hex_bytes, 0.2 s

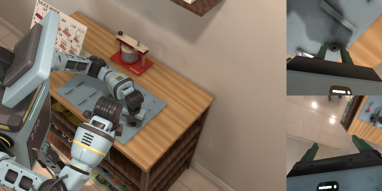R -70 1052 635, 0 100 0, 15 -1 99, 110. L 18 1428 981, 0 100 1, 94 0 -35, 42. Base. Camera 1450, 4 77 63, 100 -5 0

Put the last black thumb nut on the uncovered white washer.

8008008008008008000008018008007FC7E3801D48800800800
